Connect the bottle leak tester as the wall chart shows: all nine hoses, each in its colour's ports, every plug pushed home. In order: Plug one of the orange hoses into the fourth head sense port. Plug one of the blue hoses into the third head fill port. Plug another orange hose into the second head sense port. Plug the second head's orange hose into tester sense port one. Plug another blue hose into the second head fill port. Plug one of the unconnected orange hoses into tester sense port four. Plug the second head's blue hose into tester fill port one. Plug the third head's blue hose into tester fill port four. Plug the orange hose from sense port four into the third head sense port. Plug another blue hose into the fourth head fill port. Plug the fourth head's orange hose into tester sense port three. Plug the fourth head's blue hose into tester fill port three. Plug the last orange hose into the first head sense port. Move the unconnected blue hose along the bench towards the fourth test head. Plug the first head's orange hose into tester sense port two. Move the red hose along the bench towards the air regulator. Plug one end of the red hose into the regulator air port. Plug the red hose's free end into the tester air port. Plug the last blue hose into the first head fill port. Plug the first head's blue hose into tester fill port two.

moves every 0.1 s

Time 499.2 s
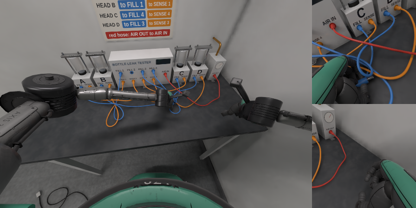C550 R584603320481593532587501549013t517527607i517567608m506543575r490540566l479539559e631537235 L526628349529596501501500400000t518465605i519442606m507456571r490460564l479461557e435554299 E500547

Lm500500497r500500497l501499498
Lm500500497r500500497l501499498
Lt503479487m500500497r500500497l500500498
L500500500i504520487m500500497r500500497l500500498
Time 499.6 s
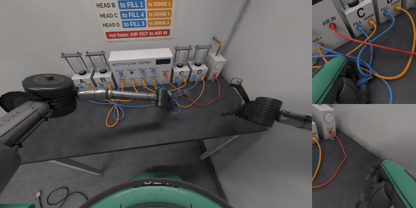C550 R584603320481593532587501549013t517527607i517567608m506543575r490540566l479539559e631537235 L526628349529596501501500400000t518464605i519442606m507456566r491460560l479460554e435554299 E500547

hold
Lt503479487m500500497r499499498l500499498
hold
hold
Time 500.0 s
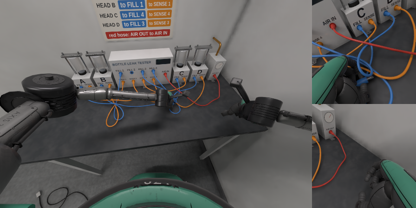C550 R584603320481593532587501549013t517527607i517567608m506543575r490540566l479539559e631537235 L526628349529596501501500400000t517464605i519442606m507456563r490459557l479459552e435554299 E500547

Li504521487m500499499r500499499l500499499
hold
L499499500
L496498499r500499499
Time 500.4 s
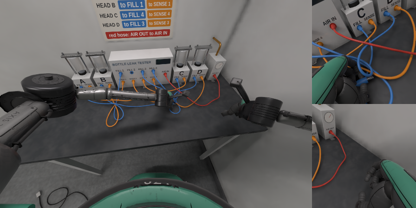C550 R584603320481593532587501549013t517527607i517567608m506543575r490540566l479539559e631537235 L525628349529596501501500400000t517464605i519442607m507455562r490458557l478458551e434554299 E500547

L492497498
L489495497
L486494496
L484493495
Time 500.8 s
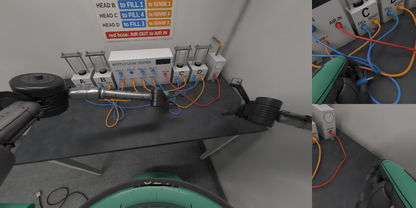C550 R584603320481593532587501549013t517527607i517567608m506543575r490540566l479539559e631537235 L520626347529596501501500400000t517463605i518442607m507455562r490458556l478458551e430553298 E500547

L483492495
L484491496e483490497
L486489496
L489488497
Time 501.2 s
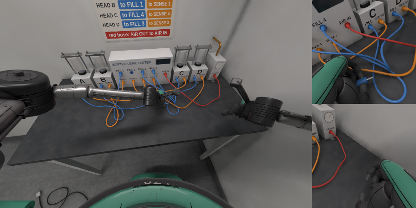C550 R584603320481593532587501549013t517527607i517567608m506543575r490540566l479539559e631537235 L514622346529596501501500400000t517463605i518442607m507455562r490458556l478458551e423550297 E500547

L492488498
L494489499
L497492499
L499496500
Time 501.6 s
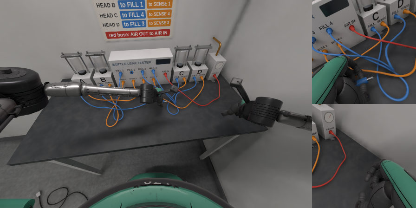C550 R584603320481593532587501549013t517527607i517567608m506543575r490540566l479539559e631537235 L512618345529596501501500400000t517463605i518442607m507455562r490458556l478458551e419548296 E500547

hold
hold
L499492500
L498483499499498500500
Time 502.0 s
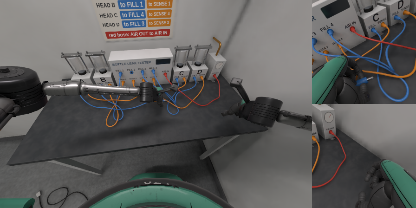C550 R584603320481593532587501549013t517527607i517567608m506543575r490540566l479539559e631537235 L511616345529596501502500400000t517463605i518442607m507455562r490458556l478458551e419547296 E500547

L496476498498491500500t504478487i505522485r500499500
L492474498497484500500e500488502
L485475497496479499500e499488501
L479479496494475499500e497490500
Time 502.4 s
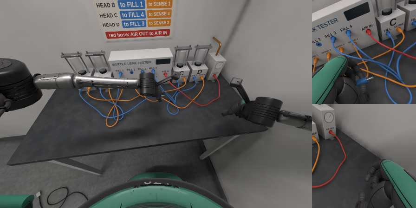C550 R584603320481593532587501549013t517527607i517567608m506543575r490540566l479539559e631537235 L508606344529596503522496402000t516463605i518442608m507455562r490457556l478458551e418542296 E500547

L473484499494472499500
L470488503494470498500
L470491506494469497500
L471493507494469497500e498499499
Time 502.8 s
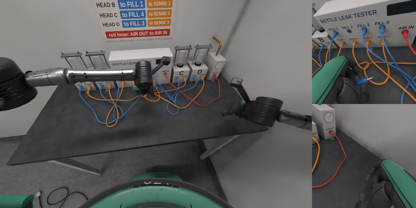C550 R584603320481593532587501549013t517527607i517567608m506543575r490540566l479539559e631537235 L495600345531595508564485425000t516463605i518442608m507455562r490457556l478458551e416541295 E500547

L472494508495469496500e498499499
L472495510496469496500e498501499
L472497511496469495500e499503499
L473498513497469495500e499503499
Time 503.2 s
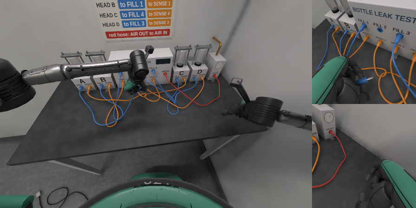C550 R584603320481593532587501549013t517527607i517567608m506543575r490540566l479539559e631537235 L483598350532593517589476462000t516463605i518442608m507455562r490457556l478458551e414542295 E500547

L473499516498470495500e500503500
L475502519498471495500
L479505522499473495500
L483507524500477496500
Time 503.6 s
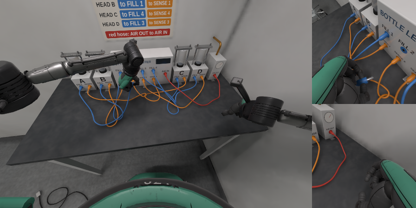C550 R584603320481593532587501549013t517527607i517567608m506543575r490540566l479539559e631537235 L473599359530591528595468502000t516463605i518442608m507455562r490457556l478458551e415544295 E500547

L487507525500483497500
L490505526501489498500
L493503524501494499500
L495501519
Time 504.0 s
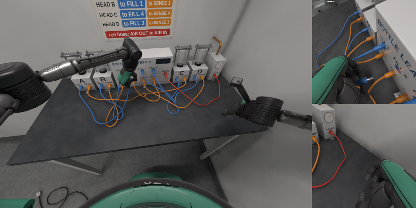C550 R584603320481593532587501549013t517527607i517567608m506543575r490540566l479539559e631537235 L468601370528590533593466516000t516463605i518442608m507455562r490457556l478458551e420545297 E500547

L497500511
hold
L500499500
hold
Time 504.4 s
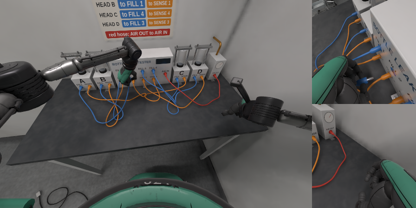C550 R584603320481593532587501549013t517527607i517567608m506543575r490540566l479539559e631537235 L468601371528590533593466516000t516463605i518442608m507455562r490457556l478458551e422545297 E500547

hold
hold
hold
L500500507499498500500
L501500515499496500500e517497506
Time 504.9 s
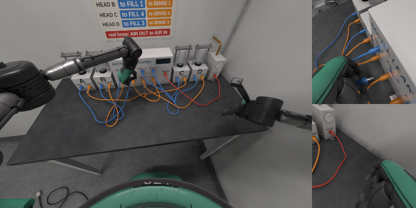C550 R584603320481593532587501549013t517527607i517567608m506543575r490540566l479539559e631537235 L468601374527591533592466518000t516463605i518442608m507455562r490457556l478458551e423545298 E500547

L502499518499496499500e520495507
L502499517499497500500
L500500514499498500500
L499499512
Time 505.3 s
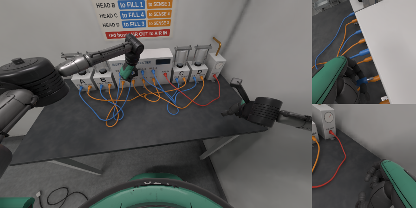C550 R584603320481593532587501549013t517527607i517567608m506543575r490540566l479539559e631537235 L468602380526591532591466522000t516463605i518442608m507455562r490457556l478458551e431544300 E500547

L498499510
L499499508
L499500507
L500499506
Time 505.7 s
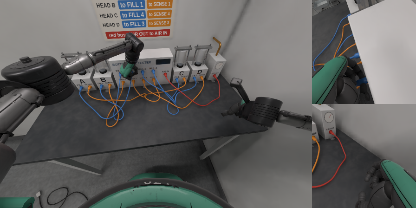C550 R584603320481593532587501549013t517527607i517567608m506543575r490540566l479539559e631537235 L468602384526591532591466522000t516463605i518442608m507455562r490457556l478458551e435544301 E500547

L499499504
hold
hold
hold
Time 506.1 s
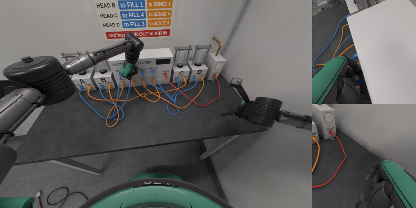C550 R584603320481593532587501549013t517527607i517567608m506543575r490540566l479539559e631537236 L468602384526591532591466522000t516463605i518442608m507455562r490457556l478458551e436544302 E500547

L500500503
L500500505
L500499507
L501499507
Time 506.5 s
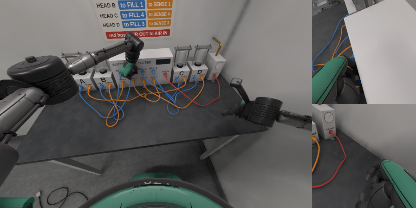C550 R584603320481593532587501549013t517527607i517567608m506543575r490540566l479539559e631537236 L468602386526591532591466522000t515463604i518441608m507455562r490457556l478458551e438544302 E500547

L501499507
L501499508
L501498509
L501498510
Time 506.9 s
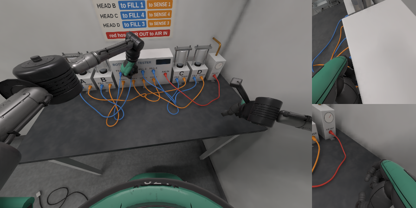C550 R584603320481593533587500549013t517527607i517567608m506543575r490540566l479539559e631537236 L468602388526591532591466522000t515462604i518441608m507455562r490457556l478458551e441544303 E500547

hold
L501499507
hold
L501498506
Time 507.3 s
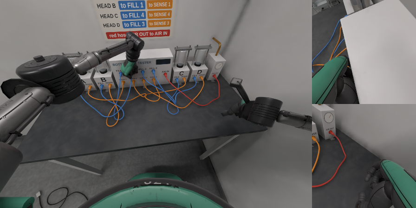C550 R584603320481593533587500549013t517527607i517567608m506543575r490540566l479539559e631537236 L468602388526591532591466523000t514462604i518441608m507455562r490457556l478458551e442544303 E500547

L500498503
L500499499
L500499497
L500499495
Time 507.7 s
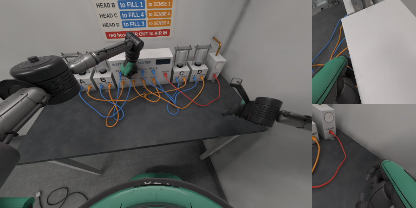C550 R584603320481593532587501549013t517527607i517567608m506543575r490540566l479539559e631537235 L468602387526591533591466522000t516462604i518441609m507455562r490457556l478458551e439544302 E500547

hold
hold
hold
L500499498t502489494i503513493
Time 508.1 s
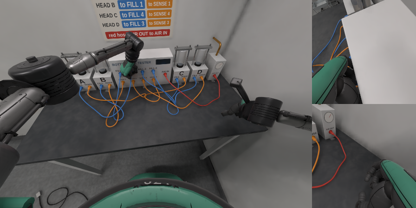C550 R584603320481593532587501549013t517527607i517567608m506543575r490540566l479539559e631537235 L468602386526591532591466522000t516462604i518441609m507455562r490457556l478458551e438544301 E500547

L500499499t499500500i500501500
Lt500501500i498500500
L500498500t499501500i495499499
L500493493t500501500i499499499
